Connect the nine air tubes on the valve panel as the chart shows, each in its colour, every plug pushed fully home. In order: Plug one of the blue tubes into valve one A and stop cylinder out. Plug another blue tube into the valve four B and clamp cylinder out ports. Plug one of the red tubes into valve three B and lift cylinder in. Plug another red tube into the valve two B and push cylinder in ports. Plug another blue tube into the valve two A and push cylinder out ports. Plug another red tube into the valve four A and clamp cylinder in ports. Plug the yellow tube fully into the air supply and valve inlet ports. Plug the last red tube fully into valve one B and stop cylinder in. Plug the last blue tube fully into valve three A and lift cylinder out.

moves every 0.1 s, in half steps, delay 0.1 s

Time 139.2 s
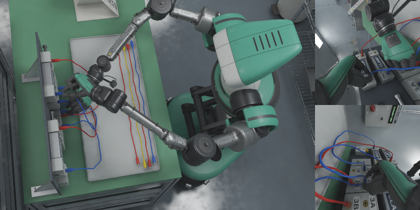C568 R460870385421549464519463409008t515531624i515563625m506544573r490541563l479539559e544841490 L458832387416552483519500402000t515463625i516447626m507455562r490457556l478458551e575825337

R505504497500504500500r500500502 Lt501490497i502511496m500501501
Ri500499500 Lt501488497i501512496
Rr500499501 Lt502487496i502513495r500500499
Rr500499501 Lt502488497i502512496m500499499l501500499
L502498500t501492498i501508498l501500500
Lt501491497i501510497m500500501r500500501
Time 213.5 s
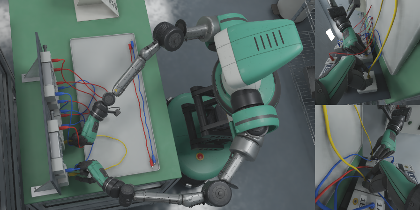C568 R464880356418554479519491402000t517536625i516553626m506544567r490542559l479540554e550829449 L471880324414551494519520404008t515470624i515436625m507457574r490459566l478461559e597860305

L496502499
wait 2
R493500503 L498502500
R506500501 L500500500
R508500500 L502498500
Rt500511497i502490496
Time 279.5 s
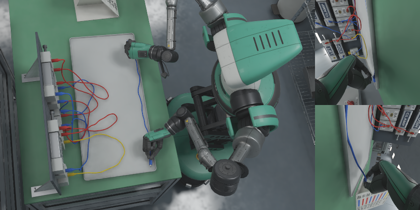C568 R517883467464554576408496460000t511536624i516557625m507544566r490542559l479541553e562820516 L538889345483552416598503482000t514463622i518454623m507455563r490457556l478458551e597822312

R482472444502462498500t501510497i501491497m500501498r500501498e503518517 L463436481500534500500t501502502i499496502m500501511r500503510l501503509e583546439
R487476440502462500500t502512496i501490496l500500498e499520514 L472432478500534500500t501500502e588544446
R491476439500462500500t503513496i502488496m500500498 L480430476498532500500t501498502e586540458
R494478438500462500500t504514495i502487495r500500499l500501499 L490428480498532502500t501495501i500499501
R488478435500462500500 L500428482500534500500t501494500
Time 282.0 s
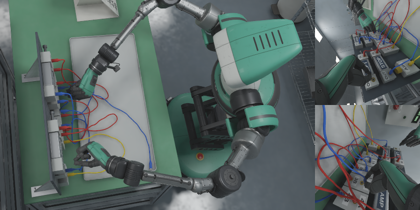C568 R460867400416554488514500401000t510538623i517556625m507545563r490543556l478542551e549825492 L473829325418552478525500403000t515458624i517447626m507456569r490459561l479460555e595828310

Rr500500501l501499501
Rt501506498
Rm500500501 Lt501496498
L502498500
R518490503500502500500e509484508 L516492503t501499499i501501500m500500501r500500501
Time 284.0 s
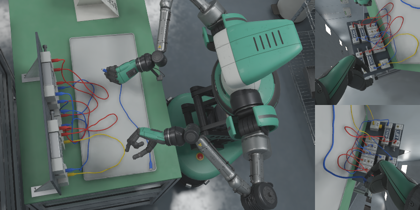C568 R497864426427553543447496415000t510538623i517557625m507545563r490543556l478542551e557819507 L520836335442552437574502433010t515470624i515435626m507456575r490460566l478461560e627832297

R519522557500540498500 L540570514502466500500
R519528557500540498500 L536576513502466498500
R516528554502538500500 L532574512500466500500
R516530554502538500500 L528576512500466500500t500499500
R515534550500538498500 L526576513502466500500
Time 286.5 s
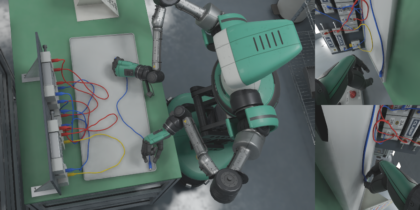C568 R505894451470554579405494468000t510538624i516557625m506545563r490543556l478542551e549826494 L540884340497553415600504499009t515469624i515435626m507456575r490460566l478461560e598831307

L500500500
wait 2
R500502500500500498500t504512496i502489496
R502504500501500496500t502505499i501495499
Rt500499500i500501500
R500500502
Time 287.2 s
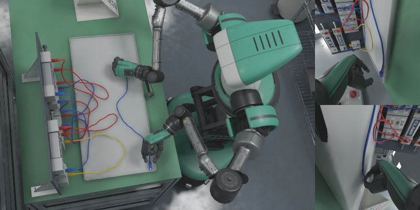C568 R505894451471554579405495469000t510538624i516557625m506545563r490543556l478542551e549827494 L540884340497553415600504499009t515469624i515435626m507456575r490460566l478461560e598831307

R500492502t501498500i500501500
R500482500t501498500i500502500
R500472500t501496500i499504500
R502466500t501496500m500500502r500499501l500499501
R502466500t503496500r500500503
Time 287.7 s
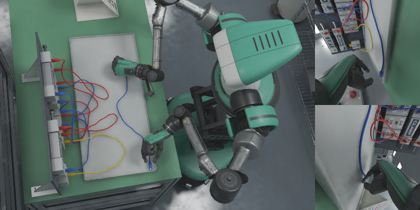C568 R505891451471554579405496469003t510534624i516560625m506545563r490543556l478542551e549825496 L540884340497553415600504499009t515469624i515435626m507456575r490460566l478461560e598831307

R500474500m500499507r500499504l501498505
R498482500t503499501m500499504r500499503l500499503
R500490500m500499507r500497504l501499506
Rt502500500m500500505r500498504l500499504
Rt501500500m500500505l501499504
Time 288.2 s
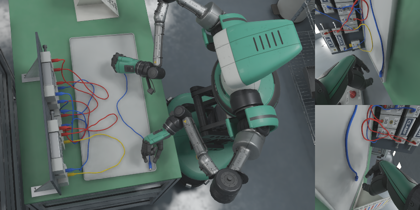C568 R505885451471554579405496468008t514530624i515563625m506543569r490541561l478540556e551823497 L540884340497553415600504499009t515469624i515435626m507456575r490460566l478461560e598831307

Rr500500502l500500502
Rr500500502
Rr500500502
hold
R500500500498498500500
R502500498489494496500
R505502497479492492500e515498538
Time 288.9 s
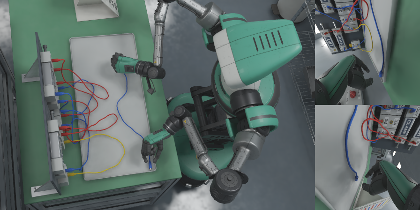C568 R506885451471554579405496468008t515530624i515563625m507543574r490540566l478539560e551823498 L540884340497553415600504499009t515469624i515435626m507456575r490460566l478461560e598831307

R504504499473492491500
R502504498473490491500
R502500500483494495500
hold
R500500498498500500500
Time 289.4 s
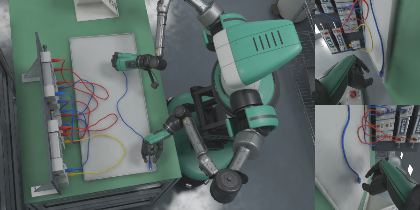C568 R506886450470570565408496462008t515530624i515563625m507543574r490540566l478539560e555824508 L540884340497553415600504499009t515469624i515435626m507456575r490460566l478461560e598831307

R500500498
hold
hold
hold
R499510504500498500500
R499520506500496500500
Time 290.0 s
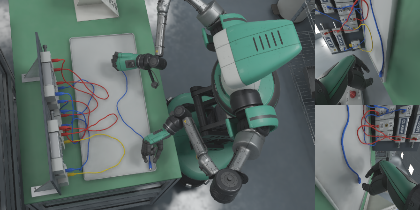C568 R506886450470571564408495462008t515530624i515563625m507543574r490540566l478539560e555825508 L540884340497553415600504499009t515469624i515435626m507456575r490460566l478461560e598831307

R498524508500496500500
R499520506
R499514504
R499512504
R500508502
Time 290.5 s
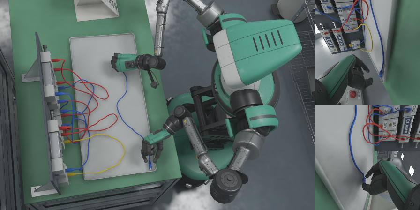C568 R506892451469571563408496460008t515530624i515563625m507543574r490540566l478539560e555827509 L540884340497553415600504499009t515469624i515435626m507456575r490460566l478461560e598831307

R500506500
hold
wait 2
Rt500505500i500495500
hold
Rt500505500i500495500
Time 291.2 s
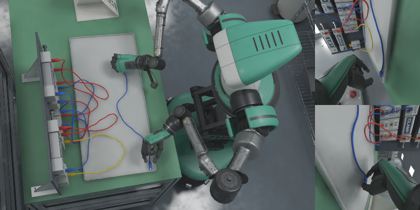C568 R506893451469571563408495460006t515531624i515562625m507543574r490540566l478539560e555828509 L540884340497553415600504499009t515469624i515435626m507456575r490460566l478461560e598831307

Rt500505500i500495500
Rt501503499i501496499
Rt501508497i501492497m500500498r500501498l500500498
Rt501512495i502488495m500500497r500500497l501500497
Rt501513495m500500497r500500497
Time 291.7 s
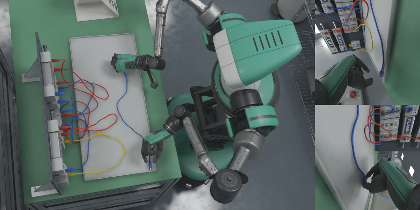C568 R506893451469571563408495460001t515535625i516558626m506543574r490540565l478539559e555828509 L540884340497553415600504499009t515469624i515435626m507456575r490460566l478461560e598831307

Rt501513496i502488496m500500497r500500497l501501497
Rm500500497r500500497
Rm500500497r500500497l500500498
R502496498m500500497r500500497l500500498
R505492493
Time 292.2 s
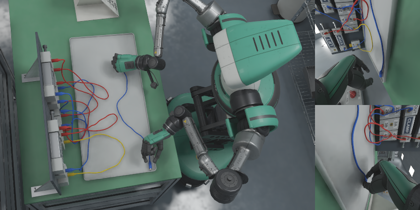C568 R506893451469571563408496460000t515536624i516557625m507544569r490540561l479540555e554828509 L540884340497553415600504499009t515469624i515435626m507456575r490460566l478461560e598831307

R507486485m500500497r500501497l500501498
R510476478e498480481
R512462470t502512496m500500497l500501498
R511464474
R507482487m500501498r499501499l500501499
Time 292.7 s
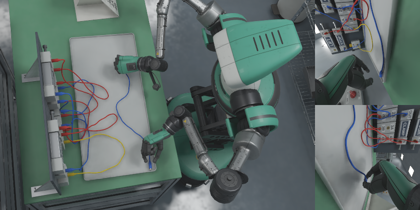C568 R508888447469571563409495460000t515536624i516557625m507544565r490541557l478541552e554824506 L540884340497553415600504499009t515469624i515435626m507456575r490460566l478461560e598831307

hold
hold
Rr500502499
L502508500500502500500
L504524501500506500500
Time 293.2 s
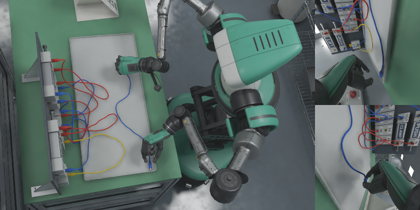C568 R508885445469571564409496460000t515536624i516557625m507545563r490542556l478542551e554823505 L540884340497553415600504499009t515469624i515435626m507456575r490460566l478461560e598831307

L504534501500508500500
L504534501500508500500
L502528500
L500522500
L498516502
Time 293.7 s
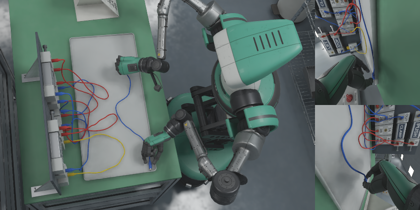C568 R508885445469571564409496460000t515536624i516557625m507545563r490543556l478542551e554823505 L541891341492553416600504493009t515469624i515435626m507456575r490460566l478461560e598834306

L496510501
L498508500
L500506500t503501500
L500506500
Lt505502501
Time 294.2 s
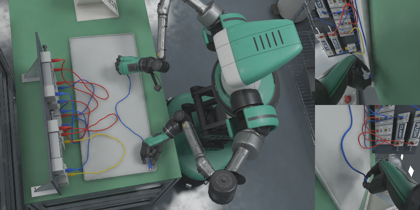C568 R509885445469571563408496460000t515536624i516557625m507545563r490543556l478542551e554823505 L540894341492553415600504493008t512468624i515435626m507456575r490460566l478461560e597835307

Lt506503501
hold
Lt507503501
Lt504497501i500505500
hold
Lt503496500i501505500
Lt503495500i501506500
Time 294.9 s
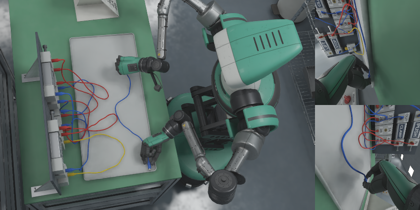C568 R509886445469571563409496460000t515536624i516557625m507545563r490543556l478542551e554823505 L540894341492553416600504493004t512466624i515438626m507456575r490460566l478461560e596836307

Li501507500
Lt501500500i500504499
Lt501495498i501508497m500500499r500500499l501500499
Lt502490496i502513495m500500497r500500497l501500497
L502500498t502487495i503516494
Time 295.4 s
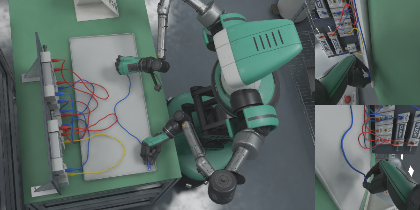C568 R509885445469571563409496460000t515536624i516557625m507545563r490543556l478542551e554823505 L539894341492553416600504493001t514464624i515440627m507456575r490460566l479461560e596836307

Lt502488496m500500497r500500497l501500497
Lm500500497r500500497l501499497
Lm500500497r500500497
Lm500500497r500500497l500500498
Lm500500497r500500497l500500498
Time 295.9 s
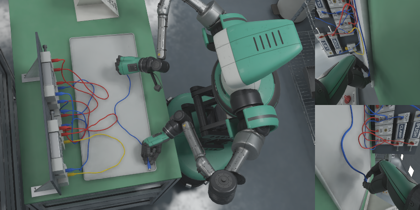C568 R509885445469571563409496460000t515536624i516557625m507545563r490543556l478542551e554823505 L540894341492553416600504493000t514463624i516442626m507456570r490460561l480460555e597836307

hold
L500500500t502487496m500500497r500499498l500499498
L500494500
L502486500m500500497r499499498l500499499
L502472500t502489497i502512496r499499499l500499499
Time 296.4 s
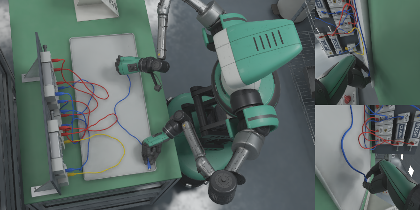C568 R509886445469571563409496460000t515536624i516557625m507545563r490543556l478542551e554823505 L540894341492553416600504493000t514463624i516442626m507456565r491459558l479460552e597835307

Re500500500 L500458500t501493498i501508498m500499498e515478497
L500460500t501494498i500507498m500499500r500498500l500499500
L500478500m500500501r500499501l500500501
Lm500501502
Li501507498l501501501
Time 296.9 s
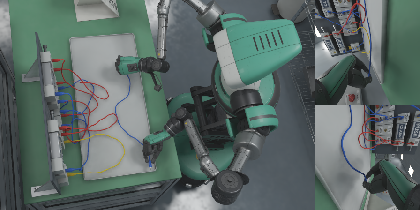C568 R509885445469571563409496460000t515536624i516557625m507545563r490543556l478542551e554823505 L540886341492553416600504493001t514464624i516442626m507455564r490458557l478459552e599832306

hold
R499488506502494500500 L495490495500506500500
R497470516502484502500 L485472485500514500500
R495458517502474502500 L477454473500522500500
R492454511503468505500 L472440466498528500500t501492498m500500501r500500501l500500501
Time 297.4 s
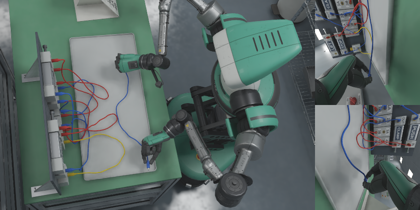C568 R508882447463570562412495453000t515536624i516557625m507545563r490543556l478542551e556823508 L537883339487553416599503487000t514464624i516442626m507456565r490458558l479459553e603832304

R490458498505464505500 L472434464498532500500t502491497i502509497r499500500
R489462486503464505500 L478434465498534500500t502490497i502510497m500499499r500500499l500499499
R487468475503464505500e522498525 L487436471500536500500t502489496i502511496r500499498
R486472467503462505500e516496513 L496436479500536500500t502487496i502512496m500499498
R485474462503462505500 L499438484500534500500t502486495i502514495l500500499
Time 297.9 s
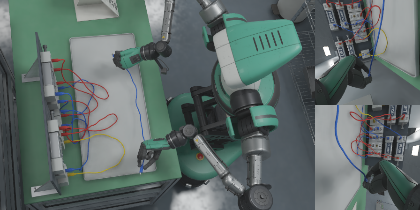C568 R504872443442565549432494427000t515536624i516557625m507545563r490543556l478542551e564823519 L531866331463553423591502458000t514464624i516442626m507455565r490457557l478459552e625837295

R484476458503464505500 L492438488498534500500m500500499r500500499
R484482454503464505500 L482440488498536500500
R483482450503464505500 L472440488500536500500t502487496
R482484448503462505500 L463440489500534500500
R480484445501462504500 L459440490500534500500
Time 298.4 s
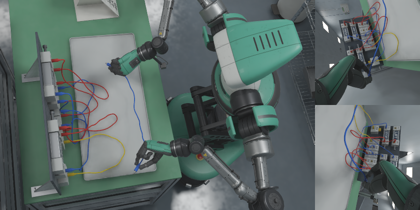C568 R499866430426561529460495409000t515536624i516557625m507545563r490543556l478542551e564823520 L526850328441552439573502432000t514464624i517442626m507455563r490457556l478459551e637843294

R478486445501464504500e492494488 L453442489498536500500
R476486446503464507500e491490482 L449446488498536500500
R472486446503462507500 L441448489500534500500
R466488444503462505500t502512496i502487495 L431452491500534500500
R456494443503464505500 L420458491500534500500
